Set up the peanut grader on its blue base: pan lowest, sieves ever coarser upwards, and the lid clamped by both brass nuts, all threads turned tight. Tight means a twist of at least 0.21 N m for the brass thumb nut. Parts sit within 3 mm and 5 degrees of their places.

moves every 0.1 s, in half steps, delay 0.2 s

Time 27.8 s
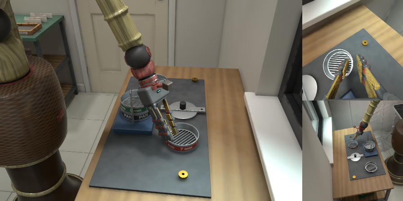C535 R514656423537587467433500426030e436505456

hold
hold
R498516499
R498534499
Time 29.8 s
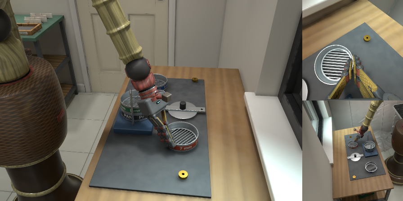C535 R514664423537587467433500426002e438512456

R475392520
R468394526
R461398532
R456402536500502500500
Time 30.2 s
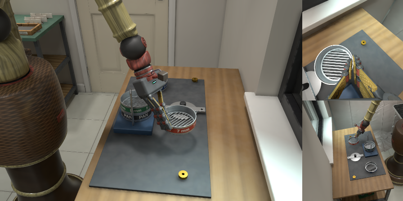C535 R510644427537587466433500426002e429494460

R450408542
R443414546
R434426553501502502500
R429436556
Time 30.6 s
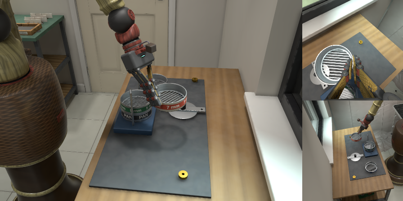C535 R500625435537586466432500427002e414479466

R423452564
R420464567500502500500
R421482565
R428496559
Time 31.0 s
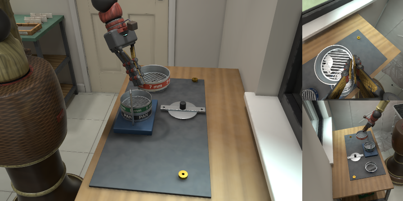C535 R485615448536586465431499427002e397471472

R443506546
R461506530
R479504514501500502500
hold
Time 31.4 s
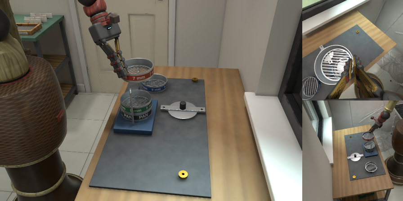C535 R473616459536586465431499428002e389469475

R498496499
hold
hold
R496496499
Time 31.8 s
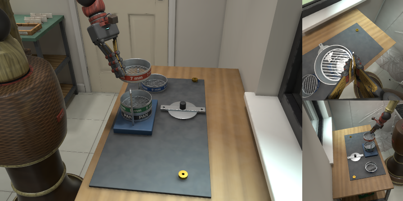C535 R473616459535587464431498428002e389469476

R496508499
R498528499
R498552501e557528508
R498576501
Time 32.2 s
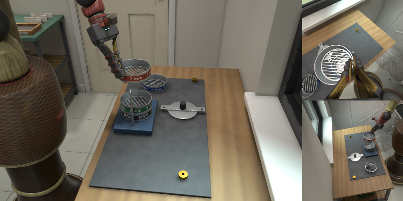C535 R472619459535587464431498428002e391471476

R498584501500500500500
R496578501
R494560502
R494540500
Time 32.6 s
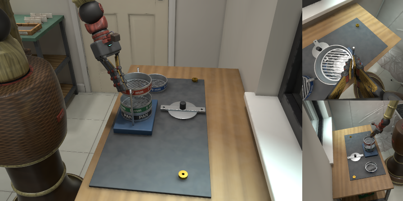C535 R473635459534587463431497428002e405480478

R496526499
R498520499
R498514499500500500524
hold
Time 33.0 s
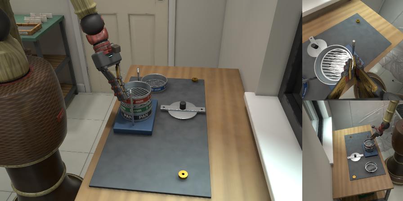C535 R472643460535587464431498428002e409486479

R498498499
hold
hold
hold
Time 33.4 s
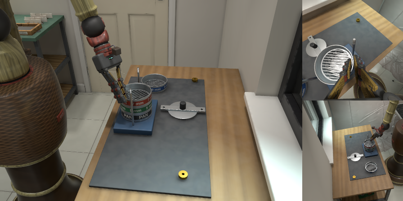C535 R472644460535586464431497428017e410486479

hold
hold
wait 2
R498476499
R498454501
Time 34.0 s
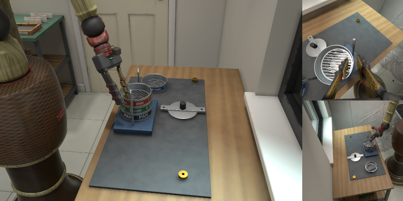C535 R472644460535587464431497428030e410486479

R506430513499496498500
R512420528497490497500
R523420552496484495500
R532428568496482495500
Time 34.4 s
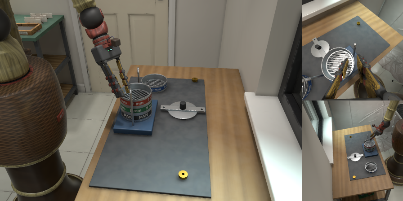C535 R474632462537586464433498426030e402478479

R540438580496480493500
R542448586496480493500
R542458588496480493500
R543466592498480492500
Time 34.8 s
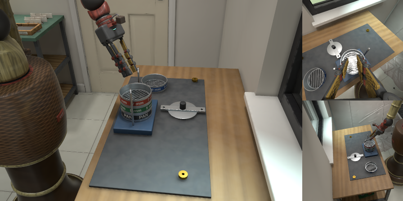C535 R481619478545583467444498418030e396473483

R544482593498478492500
R542502594498478492500
R540530588500478492500
R538552579500480492500
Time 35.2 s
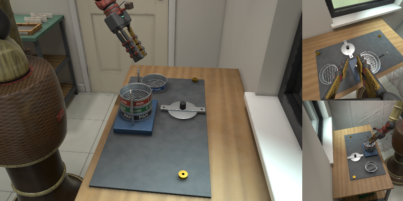C535 R490616498554580472456498410030e399475490

R529574562500480492500
R521586550500478492500
R512596534502478491500
R509600522502478491500
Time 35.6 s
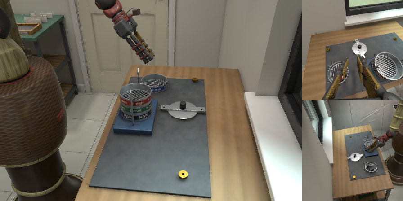C535 R497630512561576479469498405030e409486500

R503598512502480491500e554584528
R500590506500482494500
R499572502501486496500
R498548499501490496500
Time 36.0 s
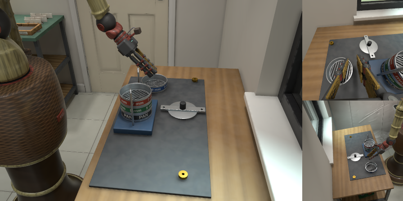C535 R499650516567573487482499402030e419501505

R497522497
R495506497502498499500
hold
hold
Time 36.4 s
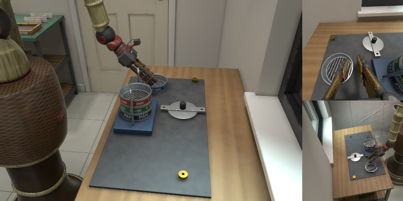C535 R499656517569571490486500401030e422507506

R498514499
R496532499
R493544498
R496540499501498498470
